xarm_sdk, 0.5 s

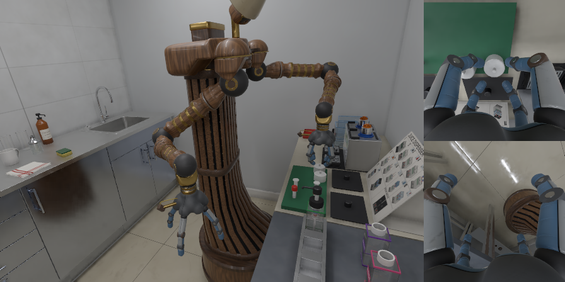R 3 -617 56, 0 0 -100, 0 100 0, 195, tips 0 -110 179, 109 0 179, 0 109 179, -109 0 179. L 466 20 93, 0 0 -100, -66 75 0, 69, tips 0 46 179, 43 0 178, 0 -43 178, -43 0 178. Base. Camera 383 -1243 695, -37 86 -36, 93 36 -9
right.set_servo_cartesian([2.8, -617.2, 56.1, 179.9, -0.1, 180.0])
right.set_gripper_position(850)
right.move_thumb(0.0, -109.6, 178.9)
right.move_index(109.4, 0.0, 179.0)
right.move_middle(0.0, 109.4, 179.0)
right.move_ring(-109.4, 0.0, 179.0)
left.set_servo_cartesian([465.5, 19.8, 93.0, 180.0, 0.2, -138.9])
left.set_gripper_position(300)
left.move_thumb(0.0, 45.8, 178.6)
left.move_index(42.6, -0.2, 178.5)
left.move_middle(0.3, -42.7, 178.3)
left.move_ring(-42.6, -0.1, 178.5)
base.move(0.0, 0.0, 0.0)

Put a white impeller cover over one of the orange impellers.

right.set_servo_cartesian([2.8, -617.0, 56.3, 179.9, -0.1, 180.0])
left.set_servo_cartesian([465.1, 20.1, 67.2, 180.0, 0.1, -138.9])
left.set_gripper_position(312)
left.move_thumb(0.0, 45.3, 178.4)
left.move_index(45.9, -0.2, 178.8)
left.move_middle(0.3, -45.3, 178.6)
left.move_ring(-45.9, -0.1, 178.8)
base.move(0.0, -0.1, 0.0)
